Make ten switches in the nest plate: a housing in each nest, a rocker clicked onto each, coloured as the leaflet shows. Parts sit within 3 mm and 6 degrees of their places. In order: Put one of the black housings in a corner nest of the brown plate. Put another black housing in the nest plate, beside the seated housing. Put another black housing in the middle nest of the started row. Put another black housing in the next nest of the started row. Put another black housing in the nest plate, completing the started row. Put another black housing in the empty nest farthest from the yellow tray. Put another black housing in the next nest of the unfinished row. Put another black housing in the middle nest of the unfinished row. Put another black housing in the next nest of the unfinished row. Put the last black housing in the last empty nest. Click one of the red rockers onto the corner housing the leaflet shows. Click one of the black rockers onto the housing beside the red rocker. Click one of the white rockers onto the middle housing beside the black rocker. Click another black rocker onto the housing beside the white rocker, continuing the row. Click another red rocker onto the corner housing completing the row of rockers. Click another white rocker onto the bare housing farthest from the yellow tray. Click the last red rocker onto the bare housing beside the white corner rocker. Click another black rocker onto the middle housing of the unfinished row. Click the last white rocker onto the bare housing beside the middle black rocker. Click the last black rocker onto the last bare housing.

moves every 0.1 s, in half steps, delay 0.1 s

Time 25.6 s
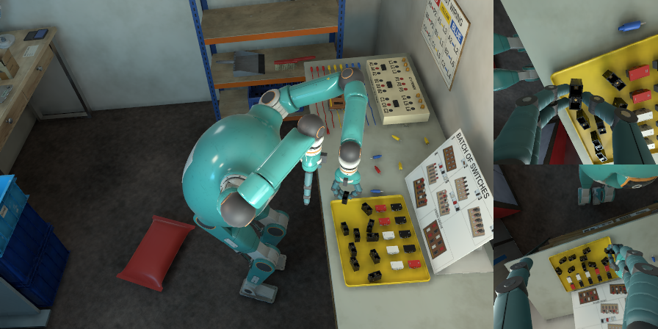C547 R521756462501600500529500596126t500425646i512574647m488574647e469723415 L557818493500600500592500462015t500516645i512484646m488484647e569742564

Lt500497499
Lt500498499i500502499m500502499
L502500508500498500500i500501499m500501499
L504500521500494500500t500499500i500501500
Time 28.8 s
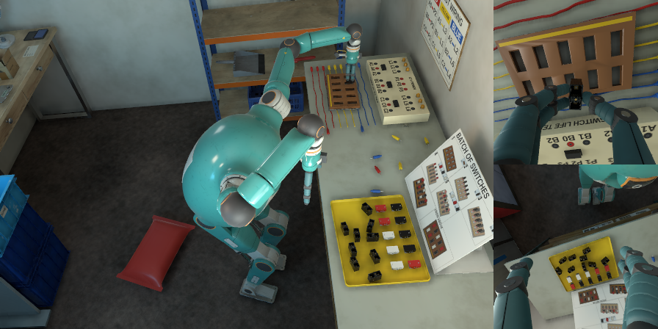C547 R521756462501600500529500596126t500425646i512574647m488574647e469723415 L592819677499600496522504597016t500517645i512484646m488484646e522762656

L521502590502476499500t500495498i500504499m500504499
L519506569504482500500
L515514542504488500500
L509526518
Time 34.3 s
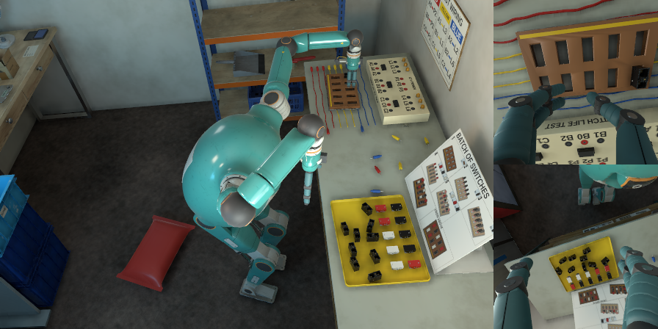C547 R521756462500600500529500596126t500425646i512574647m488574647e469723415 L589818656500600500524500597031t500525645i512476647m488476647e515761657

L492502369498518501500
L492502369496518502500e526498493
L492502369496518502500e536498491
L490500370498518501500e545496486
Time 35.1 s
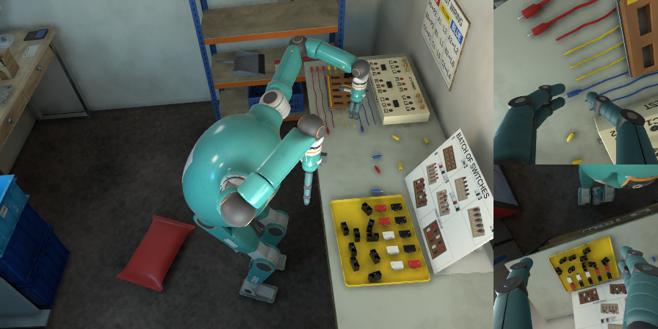C547 R521756462500600500529500596126t500425646i512574647m488574647e469723415 L586819601500600500549500587031t500525645i512476647m488476647e528758652

L491500372500518500500
L490500370498518501500
L491500372498518501500
L491500372498518501500e578480415
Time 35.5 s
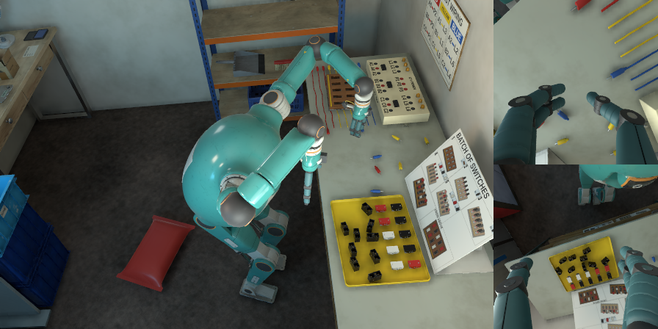C547 R521756462501600500529500596126t500425646i512574647m488574647e469723415 L583819570500600500562500579031t500525645i512476647m488476647e550753636

L491500372500518500500e573478406
L491500372499518498500e567482398
L491500372499518498500e560488393
L491500372498518501500e551490389
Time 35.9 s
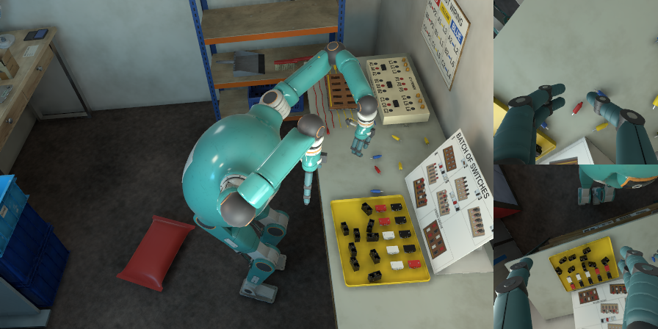C547 R521756462501600500529500596126t500425646i512574647m488574647e469723415 L582819546500600500571500571031t500525645i512476647m488476647e562750620

L491500372498518501500
L491500372500518500500
L489502373500518500500
L490500375497518499500
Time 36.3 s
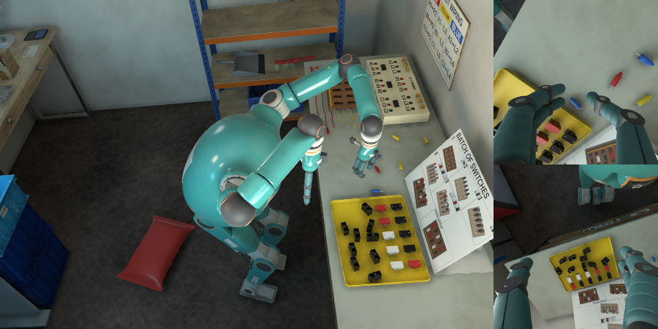C547 R521756462501600500529500596126t500425646i512574647m488574647e469723415 L579819515499600501580500559031t500525645i512476647m488476647e573749587

L492500378497518499500
L491500386499516498500
L492506414499512498500e490504415
L495512442499508498500
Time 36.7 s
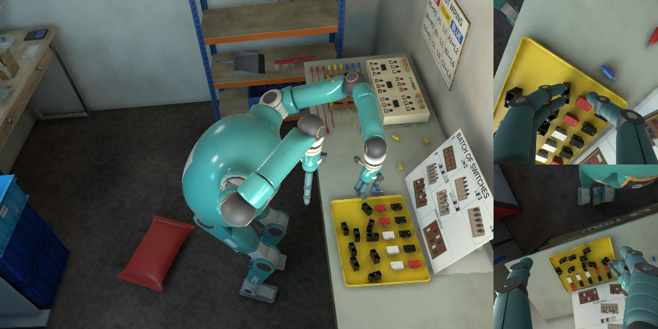C547 R521756462500600500529500596126t500425646i512574647m488574647e469723415 L578819493500600501586500550031t500525645i512476647m488476647e574751569

L499520471497504499500
L500528491
L503524501
L501514502500500500500
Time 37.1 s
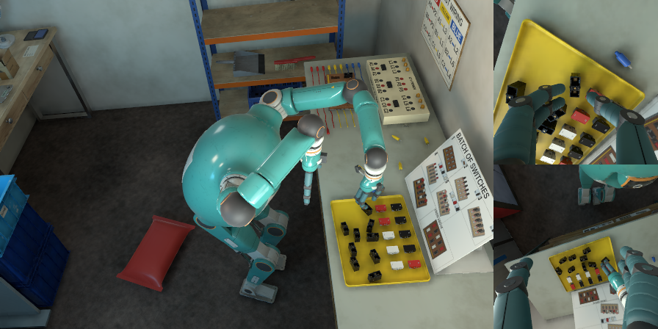C547 R521757462500600500529500596126t500425646i512574647m488574647e469723415 L577824487500600500588500548031t500525645i512476647m488476647e573754561

L500506500
hold
hold
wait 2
L498504501
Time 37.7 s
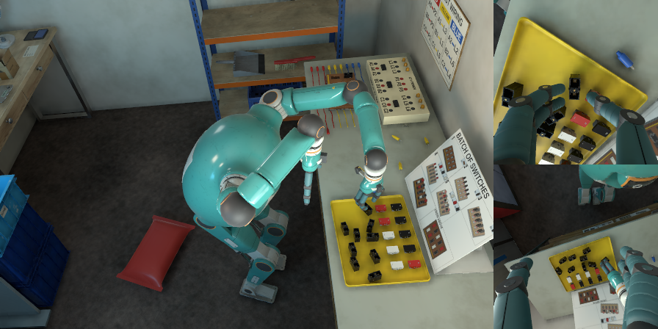C547 R521756462501600500529500596126t500425646i512574647m488574647e469723415 L577825487500600500588500548031t500525645i512476647m488476647e573754561

L498510501
L498518501
L497522499
L498522501
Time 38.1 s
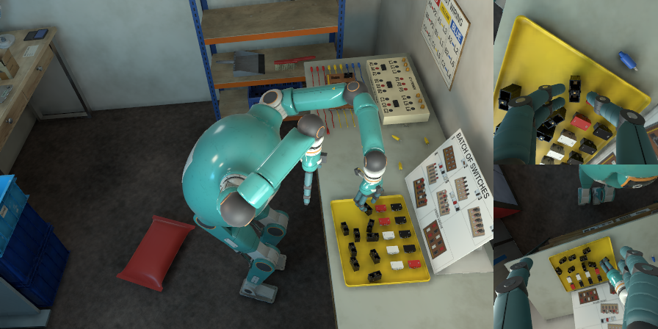C547 R521756462501600500529500596126t500425646i512574647m488574647e469723415 L577828487500600500588500548031t500525645i512476647m488476647e573756560

L500520500t500496500i500504500m500504500
L500514500t500495500i500505500m500505500
L500510500t500495500
L500506500t500495500i500505500m500505500
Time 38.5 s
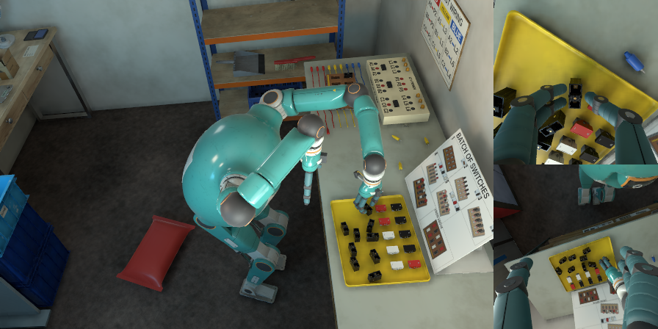C547 R521756462501600500529500596126t500425646i512574647m488574647e469723415 L577831487500600500588500548025t500521645i512480647m488480647e574757560

Lt500497499i500502499m500503499
Lt500487495i500510497m500510497
Lt500496499i500503499m500503499
L500498500t500490497i500508498m500508498
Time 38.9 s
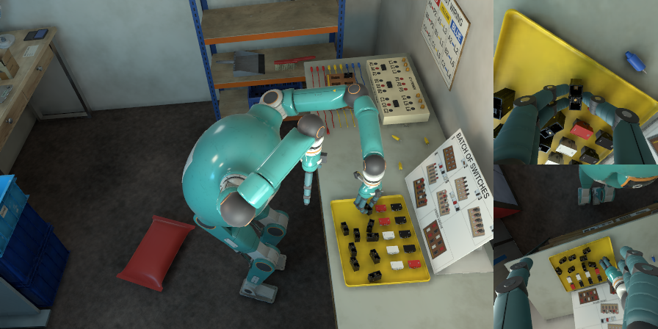C547 R521756462501600500529500596126t500425646i512574647m488574647e469723415 L577832487500600500588500548015t500516644i512484646m488484646e574757560

L500492500t500483493i500514495m500514495
L500484500t500481491i500515494m500515494
L500472500t500483493i500514495m500514495
L500462500t500486494i500512496m500512496
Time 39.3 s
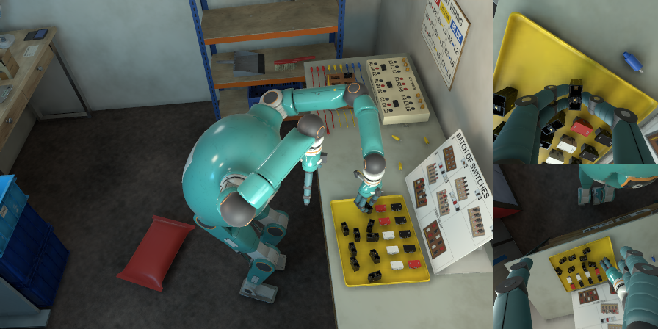C547 R521756462501600500529500596126t500425646i512574647m488574647e469723415 L577828487500600500588500548014t500515644i512484646m488485646e573756561

L502456499t500487495i500511496m500511496
L500458500t500489496i500510497m500510497
L500468500t500490496i500509497m500509497
L500480500t500490496i500508497m500508497
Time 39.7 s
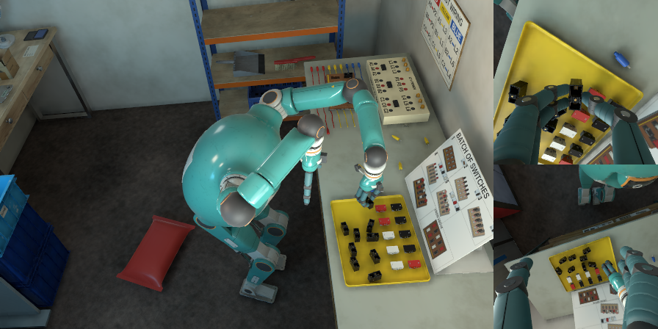C547 R521756462501600500529500596126t500425646i512574647m488574647e469723415 L577820487500600500588500548014t500516645i512484646m488485646e572752561

L500490500t500491497i500507498m500507498
Lt500492497
Lt500493497i500506498m500506498
hold
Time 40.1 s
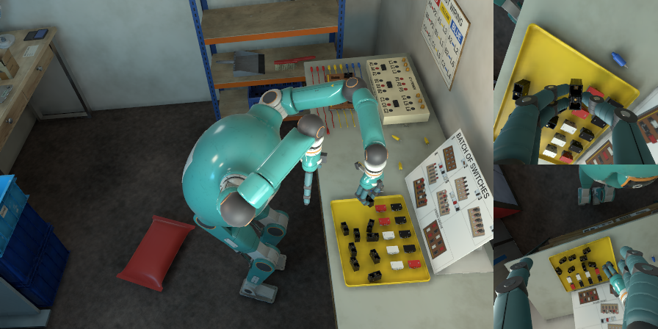C547 R521756462501600500529500596126t500425646i512574647m488574647e469723415 L577819487500600500588500548015t500516645i512484646m488484646e572751561

Lt500494498i500505498m500505498
L501500506
L501500520500498500500
L504500547500492500500
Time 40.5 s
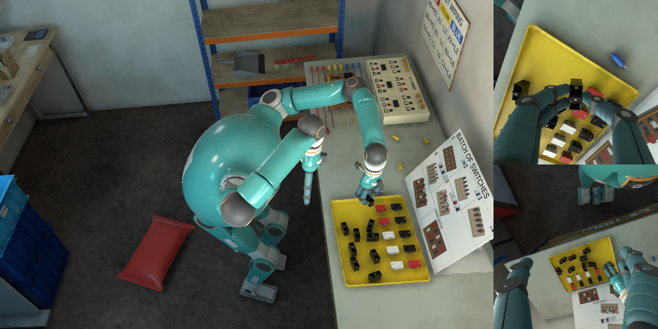C547 R521756462501600500529500596126t500425646i512574647m488574647e469723415 L577818488500600500588500548015t500516645i512484646m488484646e572751562

L506500578500488500500
L508500604500486500500
L509500619500482500500
L510500625501482502500e488488621
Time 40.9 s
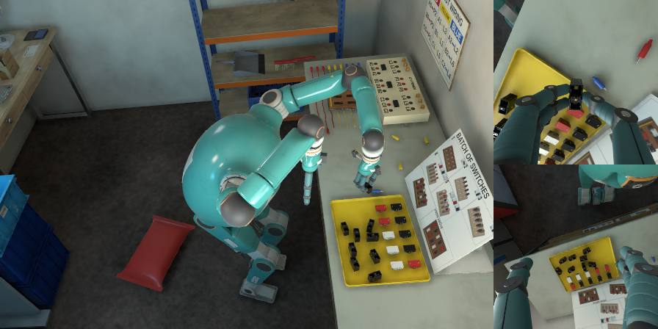C547 R521756462501600500529500596126t500425646i512574647m488574647e469723415 L578818506501600499583500556015t500516645i512484646m488484646e574750577

L511500627501482502500
L510500625501480502500
L511500627500480500500t500493497
L511500627500482500500
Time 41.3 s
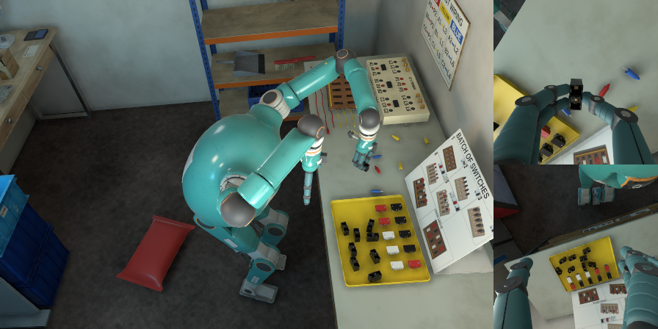C547 R521756462501600500529500596126t500425646i512574647m488574647e469723415 L580819533500600499574501568015t500516645i512484646m488484646e570748604

L509500628501482502500
L508500626501482502500
L510500625503482501500t500491497i500507498m500507498
L510498625502482499500
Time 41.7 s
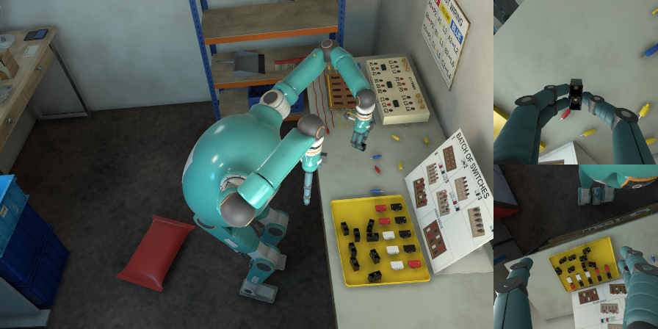C547 R521756462501600500529500596126t500425646i512574647m488574647e469723415 L582819561500600498564501577015t500516645i512484646m488484646e557752628

L511500627500480500500i500508498
L509500628500480500500
L510500625501482502500t500492497i500507497
L511498627501482502500t500493498i500506498m500506498
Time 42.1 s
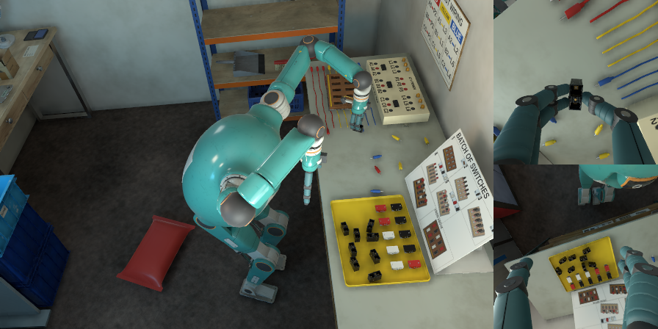C547 R521756462501600500529500596126t500425646i512574647m488574647e469723415 L584819588500600498552502585015t500516645i512484646m488484646e540755645

L511500627502482499500t500494498i500505498m500505498e430518538
L508500626502480499500t500495498
L508500626500480500500i500504498m500504498
L509500628500482500500t500495498i500504499m500504499
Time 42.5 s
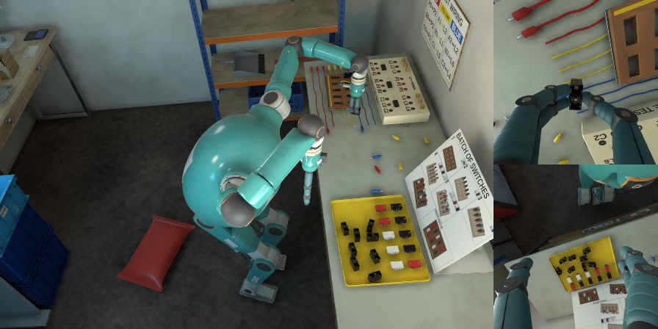C547 R521756462501600500529500596126t500425646i512574647m488574647e469723415 L586819615500600498540502592015t500517645i512484646m488485646e524759654

L511500627502482499500t500494498
L511500627503480501500t500492497i500506498m500506498e475508508
L510500625501480502500e485510506
L510500625500482500500e496504502
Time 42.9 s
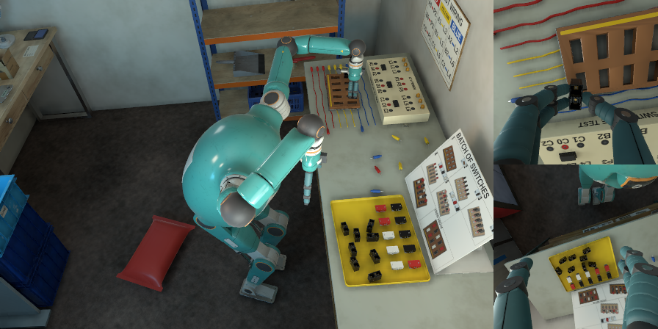C547 R521756462501600500529500596126t500425646i512574647m488574647e469723415 L589819643499600497526503596015t500516645i512484646m488484646e516760657

L508500626502482499500e502500499
L510500621502482499500e513498495
L510502612502484499500
L507510584503488501500
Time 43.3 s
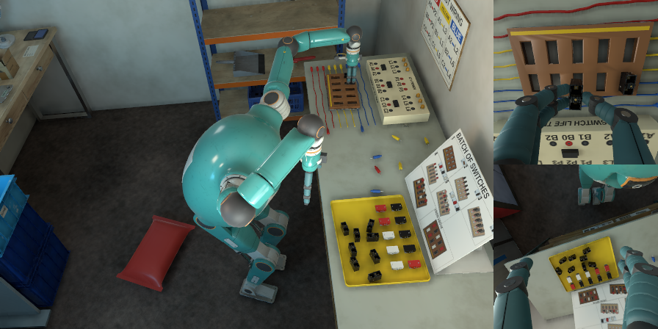C547 R521756462501600500529500596126t500425646i512574647m488574647e469723415 L590819669500600497513503599015t500516645i512484646m488484646e517761657

L506520555503492501500
L505528527502496499500
L503532510
L501526502
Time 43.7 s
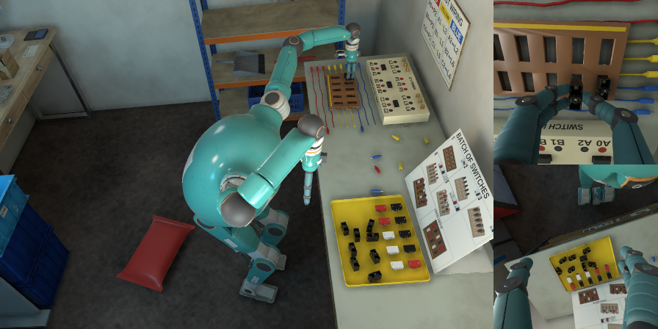C547 R521756462501600500529500596126t500425646i512574647m488574647e469723415 L591823680499600497508503600015t500516645i512484646m488484646e522760655

L501514497
L499506498
L500502500
hold
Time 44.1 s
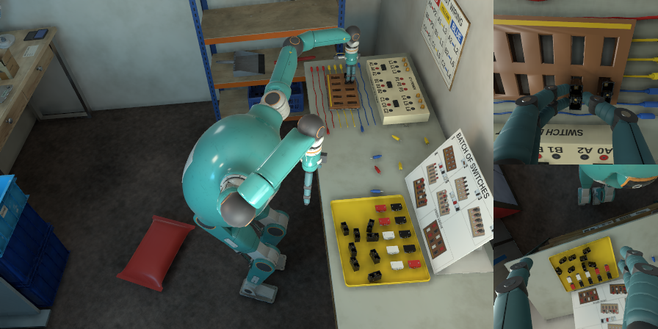C547 R521756462501600500529500596126t500425646i512574647m488574647e469723415 L591826680500600497508503600015t500516645i512484646m488484646e522760655

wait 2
Lt500488496i500510497m500509497
L500502500502498499500t500482493i500514495m500514495
L500506500t500482492
L500508500
L500510500501500502500t500485493i500513495m500513495
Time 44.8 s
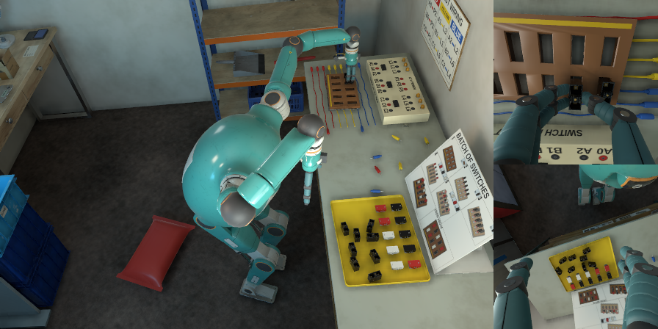C547 R521756462501600500529500596126t500425646i512574647m488574647e469723415 L591827680500600498507502600014t500515645i512485646m488485646e522760655

L500510500t500486494i500512495m500512495
L500510500t500487495i500512496m500512496
L500512500
L502514499i500511496m500511496
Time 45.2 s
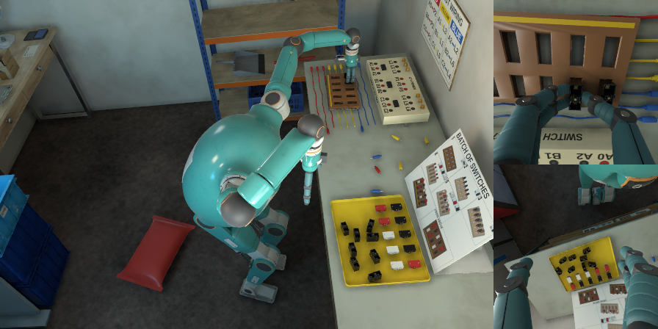C547 R521756462501600500529500596126t500425646i512574647m488574647e469723415 L591829680499600499507501600014t500515645i512485646m488485646e522760655

L502512499t500487495
L500506500t500488495i500510496m500510496
hold
Lt500489496i500509497m500509497
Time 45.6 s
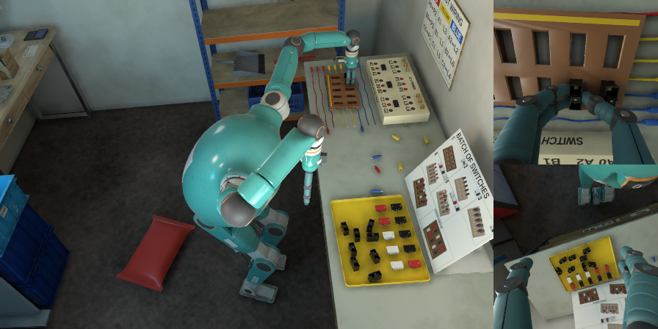C547 R521756462501600500529500596126t500425646i512574647m488574647e469723415 L591831680499600499507501600014t500516645i512485646m488485646e523760655

hold
Lt500492497i500507498m500507498
L500502500t500497499i500502499m500502499
L500500500t500501500i500499500m500499500
Lt500502500i500498500m500498500
Lt500503500i500497500m500497500
Lt500504500i500496500m500496500
Lt500506500i500494500m500494500
hold
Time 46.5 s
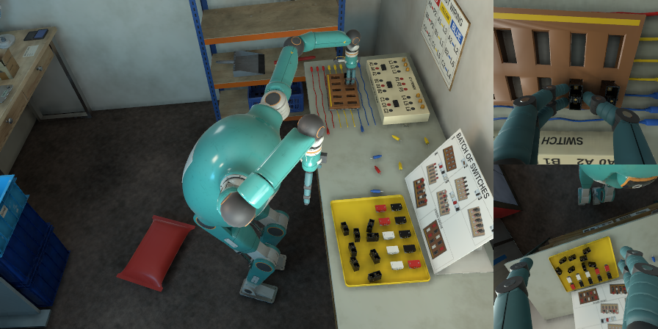C547 R521756462501600500529500596126t500425646i512574647m488574647e469723415 L591831680499600499507501600021t500519645i512481646m488482646e523760655

hold
L500492500t500502500i500498500m500498500
L500480500
L500460496
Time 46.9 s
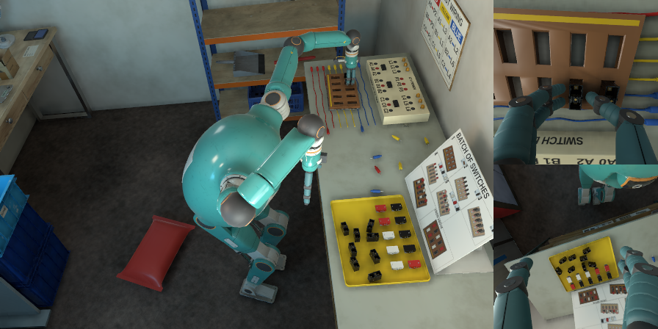C547 R521756462501600500529500596126t500425646i512574647m488574647e469723415 L591830680499600499507501600030t500524645i512477646m488477646e523760655

L498446487500502500500
L493452461500506500500e475504508
L487466430500512500500e465506511
L483484401500518500500e465508511
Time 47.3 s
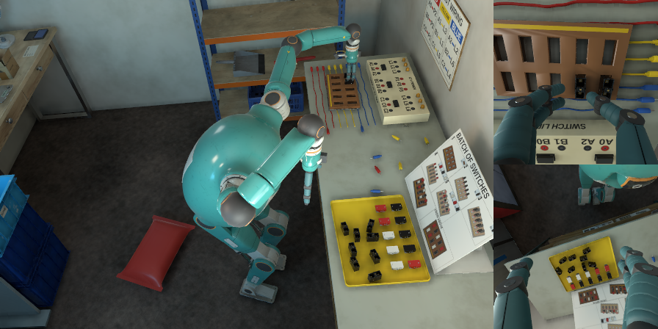C547 R521756462501600500529500596126t500425646i512574647m488574647e469723415 L591821676499600499509501600032t500525645i512476647m488476647e519760656

L477496381498522501500e466506508
L476500371498524501500e476504506
L475500369498524501500e490504503
L477500368498522501500e500498500
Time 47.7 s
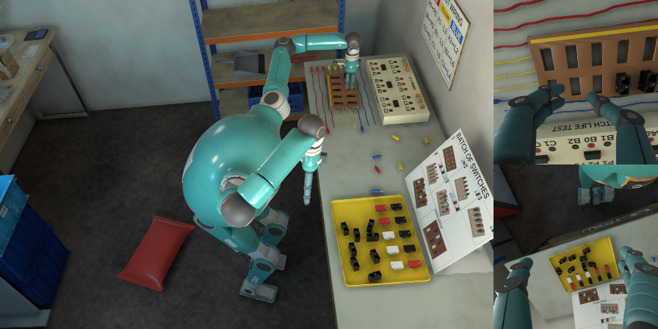C547 R521756462500600500529500596126t500425646i512574647m488574647e469723415 L586819648500600500526500596032t500525645i512476647m488476647e512762658

L477500368498522501500e514496497
L477502368498524501500e524494494
L477502368498524501500e539492489
L475502369498524501500e552488482
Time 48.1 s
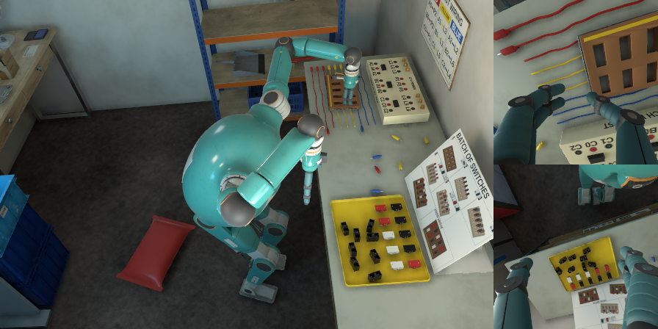C547 R521756462501600500529500596126t500425646i512574647m488574647e469723415 L581818624500600500540500591032t500525645i512476647m488476647e515761657

L477498368498524501500e564484476
L476500366498524501500
L476500366498524501500
L475502369498524501500
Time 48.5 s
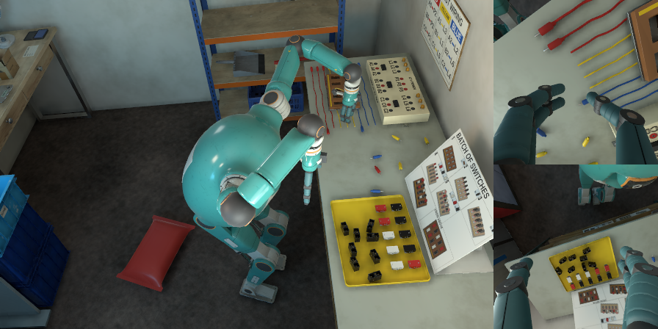C547 R521756462501600500529500596126t500425646i512574647m488574647e469723415 L576818595500600500556500583032t500525645i512476647m488476647e528758652

L475500369498524501500
L475500369498522501500e593470419
L475500369498522501500
L476500371500524500500
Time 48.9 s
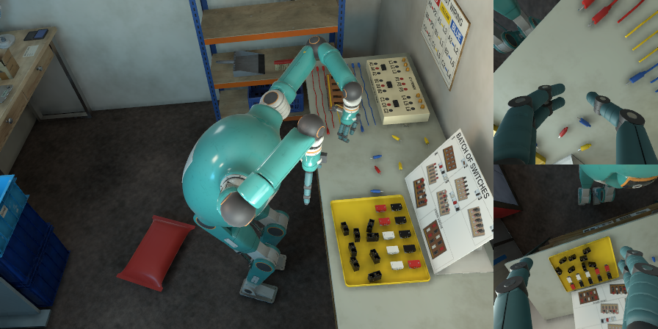C547 R521756462500600500529500596126t500425646i512574647m488574647e469723415 L571819567500600500570500572032t500525645i512476647m488476647e549752638

L475500369498524501500
L477500368498524501500e566480374
L475500369498524501500e552480370
L475500369499524498500
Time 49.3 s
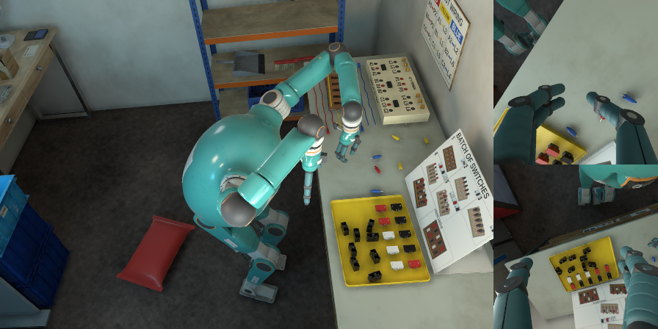C547 R521756462500600500529500596126t500425646i512574647m488574647e469723415 L566819539499600500581500558032t500525645i512476647m488476647e566748612

L475500369497522499500
L475500369498522501500
L476500371500524500500
L475500369499524498500e492504367
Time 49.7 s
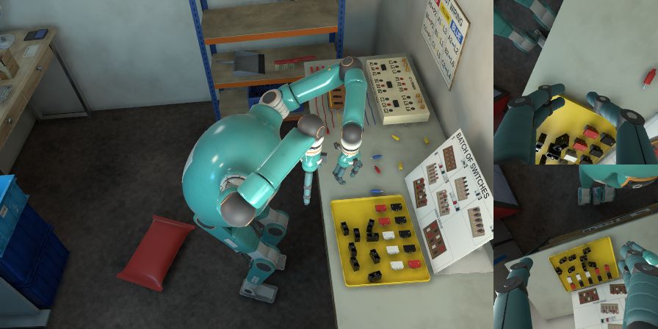C547 R521756462500600500529500596126t500425646i512574647m488574647e469723415 L561818511499600500590500544032t500525645i512476647m488476647e573747583

L476500371497524499500e483508374
L477500372497524499500e475514380
L479502380497522499500e468518389
L483506405497516499500
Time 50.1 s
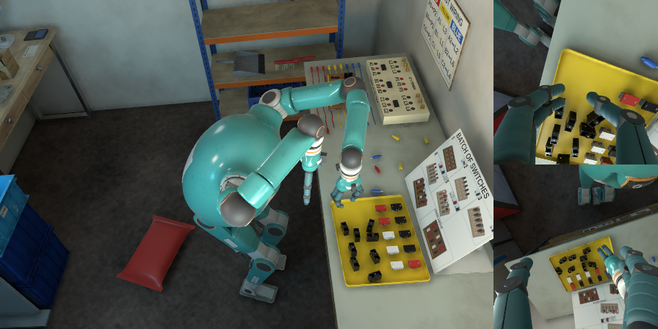C547 R521756462501600500529500596126t500425646i512574647m488574647e469723415 L556818483500600501596500527032t500525645i512476647m488476647e569749555

L490510436497512499500
L497518468
L499528489
L502524499500500500500
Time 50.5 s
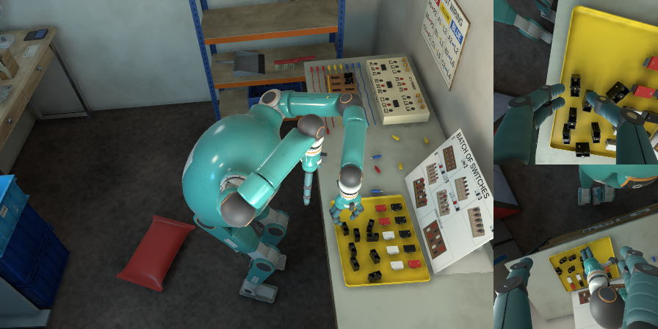C547 R521756462501600500529500596126t500425646i512574647m488574647e469723415 L553821468500600500598500518032t500525645i512476647m488476647e564753541

L500516500
hold
hold
hold
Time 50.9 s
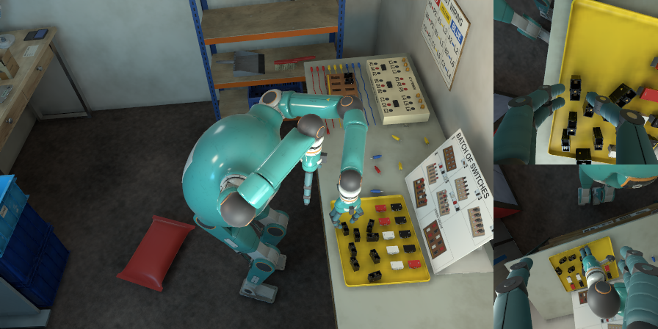C547 R521756462501600500529500596126t500425646i512574647m488574647e469723415 L553825467500600500598500518032t500525645i512476647m488476647e565755540

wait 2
L500506500
L502512499
L502518499
L500520500499500498500
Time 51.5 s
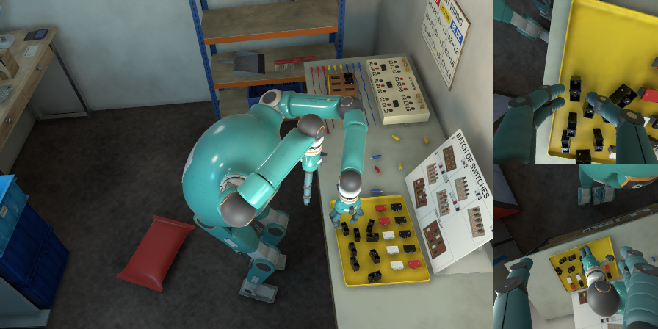C547 R521756462501600500529500596126t500425646i512574647m488574647e469723415 L553826467500600500598500518032t500525645i512476647m488476647e565755540

L500522500
L500518500t500496500i500504500m500504500
L500514500t500495500i500505500m500505500
L500510500t500495500
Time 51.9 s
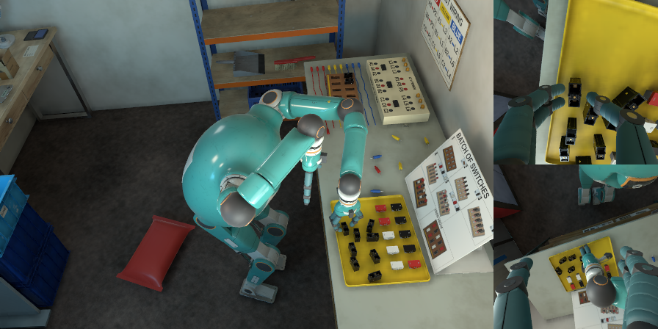C547 R521756462501600500529500596126t500425646i512574647m488574647e469723415 L553830467500600500598500518031t500524645i512476647m488477647e565757539

L500506500t500495500i500505500m500505500
Lt500497499i500502499m500502499
Lt500488495i500509497m500509497
Lt500496499i500503499m500503499
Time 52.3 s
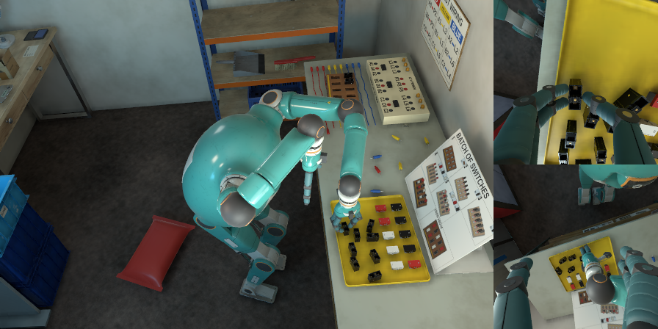C547 R521756462501600500529500596126t500425646i512574647m488574647e469723415 L553831467500600500598500518018t500518645i512482646m488482646e565758539

Lt500489497i500508498m500508498
L500492500t500482493i500515495m500515495
L500484500t500479489i500517493m500517493
L500472500t500481491i500516494m500516494
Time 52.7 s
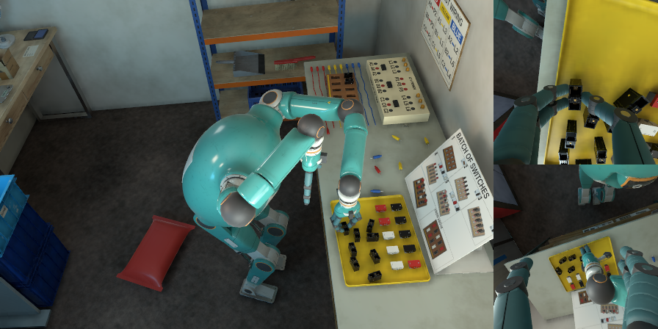C547 R521756462501600500529500596126t500425646i512574647m488574647e469723415 L553831467500600500598500518014t500515645i512484646m488484646e565758539

L500462500t500485493i500513495m500513495
L500456500t500487495i500512496m500512496
L500458500t500488495i500511496m500511496
L500470500t500489496i500510497m500510497
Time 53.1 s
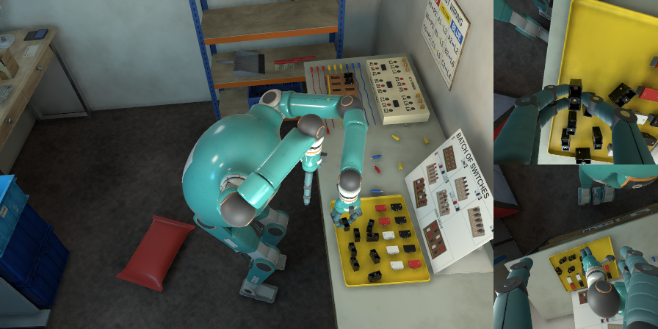C547 R521756462501600500529500596126t500425646i512574647m488574647e469723415 L553823467501600500598500518014t500515644i512484646m488484646e565754540

L499480498t500490496i500509497
L500490500m500509497
Lt500491496i500508497m500508497
Lt500492497i500507498m500507498
